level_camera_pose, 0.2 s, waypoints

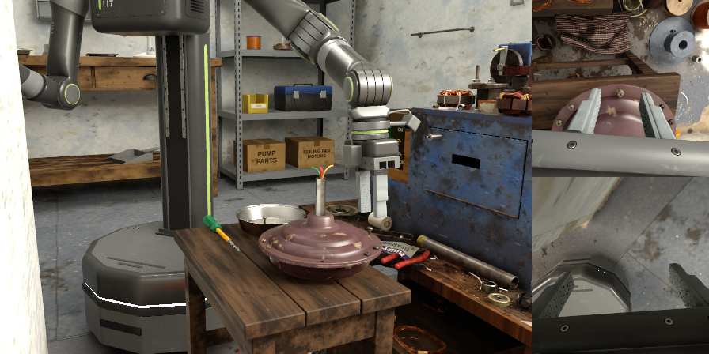R -678 154 1128, 0 100 0, -93 0 37, 110. L 188 227 811, 6 99 -9, 28 -10 -96, 44. Camera 778, 0 21 98, 100 0 0
R330538532500600500407500537110 L547557453506599491528490404044

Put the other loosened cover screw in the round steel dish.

R331538532 L547557452505600493529492405044
